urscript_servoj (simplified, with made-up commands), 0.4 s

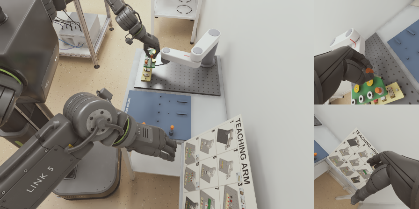R joints 138 80 -120 129 79 -74 50, 443 -301 355, 0 0 -100, 100 0 0, 81, tips 13 -10 103, 18 89 104, 3 90 105, -11 90 102, -24 88 86. L joints 88 67 -103 130 43 -65 75, 467 223 182, 0 0 -100, -100 2 0, 6, tips 13 -30 104, 20 -49 105, 5 -47 106, -9 -35 48, -18 -35 43. Torso joints 771. Base. Camera 439 -487 807, 5 57 -82, 100 -5 2
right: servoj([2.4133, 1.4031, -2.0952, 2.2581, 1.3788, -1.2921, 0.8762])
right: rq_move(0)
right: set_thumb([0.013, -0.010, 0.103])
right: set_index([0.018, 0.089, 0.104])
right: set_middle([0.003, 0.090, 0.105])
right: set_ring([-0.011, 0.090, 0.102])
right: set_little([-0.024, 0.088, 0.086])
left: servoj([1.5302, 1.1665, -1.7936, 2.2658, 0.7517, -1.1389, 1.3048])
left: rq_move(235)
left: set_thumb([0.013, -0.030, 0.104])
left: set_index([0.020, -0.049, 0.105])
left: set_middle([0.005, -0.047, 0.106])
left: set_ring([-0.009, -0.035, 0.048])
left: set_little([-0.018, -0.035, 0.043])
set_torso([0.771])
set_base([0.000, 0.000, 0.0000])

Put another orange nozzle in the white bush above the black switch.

right: servoj([2.4133, 1.4003, -2.0950, 2.2557, 1.3793, -1.2924, 0.8760])
left: servoj([1.6002, 1.4617, -1.7869, 2.2089, 0.8830, -1.0726, 1.1106])
left: rq_move(255)
left: set_thumb([0.013, -0.040, 0.101])
left: set_index([0.019, -0.043, 0.103])
left: set_middle([0.005, -0.042, 0.104])
left: set_ring([-0.009, -0.035, 0.047])
left: set_little([-0.018, -0.035, 0.044])
set_base([0.000, 0.000, -0.0004])
